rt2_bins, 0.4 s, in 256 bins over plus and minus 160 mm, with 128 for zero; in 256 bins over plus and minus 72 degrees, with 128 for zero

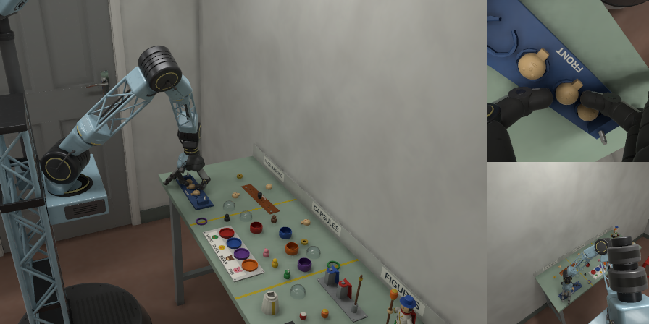R 563 109 18, 1 5 -100, -68 73 3, 34, tips 0 -31 157, 30 115 165, 0 26 160, -30 108 169. Base. Camera 14 -1658 1138, 36 80 -47, 92 -40 2

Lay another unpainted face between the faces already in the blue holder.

0 128 128 128 128 128 128 199 128 131 128 128 132 124 128 128 128 128 138 120 128 128 128
